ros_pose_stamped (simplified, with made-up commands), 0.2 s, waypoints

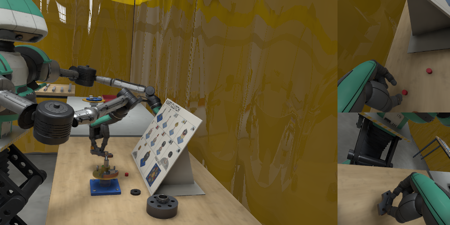R 373 -12 956, 1 1 -100, -89 47 0, 5, tips 15 32 124, 16 61 125, 6 45 63, -10 42 56, -22 42 51. L 624 362 914, 0 0 -100, -77 63 0, 11, tips 15 -28 124, 15 -65 125, 6 -44 74, -10 -40 66, -21 -39 60. Base. Camera 532 -1151 1337, 8 98 -20, 99 -6 9
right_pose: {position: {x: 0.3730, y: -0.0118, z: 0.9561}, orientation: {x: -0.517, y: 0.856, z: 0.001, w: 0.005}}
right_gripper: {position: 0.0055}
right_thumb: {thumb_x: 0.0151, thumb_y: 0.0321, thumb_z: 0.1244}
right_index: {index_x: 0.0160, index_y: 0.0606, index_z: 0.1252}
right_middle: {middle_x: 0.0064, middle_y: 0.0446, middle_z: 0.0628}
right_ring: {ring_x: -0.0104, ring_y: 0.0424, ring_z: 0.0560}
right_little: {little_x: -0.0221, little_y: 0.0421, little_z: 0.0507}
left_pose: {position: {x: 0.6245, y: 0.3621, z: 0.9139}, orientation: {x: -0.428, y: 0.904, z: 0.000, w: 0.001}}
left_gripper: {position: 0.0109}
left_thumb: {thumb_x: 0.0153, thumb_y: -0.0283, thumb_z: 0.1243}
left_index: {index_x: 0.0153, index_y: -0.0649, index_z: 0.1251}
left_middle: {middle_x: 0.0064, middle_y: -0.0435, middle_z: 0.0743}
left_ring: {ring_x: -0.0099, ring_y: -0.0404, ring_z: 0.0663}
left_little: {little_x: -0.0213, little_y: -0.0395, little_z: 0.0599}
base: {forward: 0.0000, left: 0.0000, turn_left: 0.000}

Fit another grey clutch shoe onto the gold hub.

right_pose: {position: {x: 0.3961, y: -0.0588, z: 0.9650}, orientation: {x: -0.547, y: 0.837, z: -0.002, w: -0.001}}
right_gripper: {position: 0.0000}
right_thumb: {thumb_x: 0.0169, thumb_y: 0.0496, thumb_z: 0.1188}
right_index: {index_x: 0.0178, index_y: 0.0438, index_z: 0.1192}
right_middle: {middle_x: 0.0063, middle_y: 0.0441, middle_z: 0.0635}
right_ring: {ring_x: -0.0102, ring_y: 0.0423, ring_z: 0.0562}
right_little: {little_x: -0.0216, little_y: 0.0417, little_z: 0.0508}
left_pose: {position: {x: 0.6243, y: 0.3621, z: 0.9138}, orientation: {x: -0.428, y: 0.904, z: 0.000, w: 0.001}}
left_gripper: {position: 0.0110}
left_thumb: {thumb_x: 0.0156, thumb_y: -0.0283, thumb_z: 0.1242}
left_index: {index_x: 0.0152, index_y: -0.0654, index_z: 0.1251}
left_middle: {middle_x: 0.0064, middle_y: -0.0434, middle_z: 0.0743}
left_little: {little_x: -0.0211, little_y: -0.0395, little_z: 0.0600}
